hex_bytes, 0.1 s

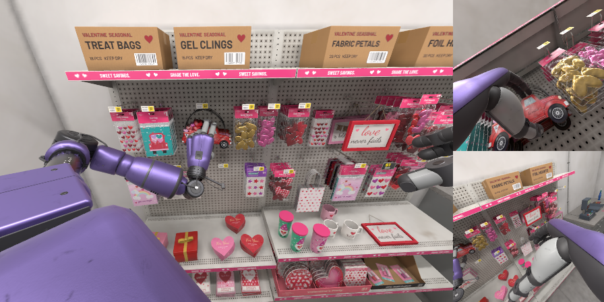R 355 156 281, -50 65 57, 76 1 65, 168, tips 26 -19 216, 37 182 218, 7 183 219, -22 184 213, -49 181 180. L -87 363 943, 11 1 99, -7 100 0, 108, tips 27 -14 218, 41 -148 219, 11 -148 219, -17 -70 116, -38 -68 104. Camera 1816, 0 44 90, 100 1 0

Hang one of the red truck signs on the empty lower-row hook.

80080080080080080000080080080080080080080080080080080080080080080080080080080080080066680080080080080C80080080C800800800800800800800
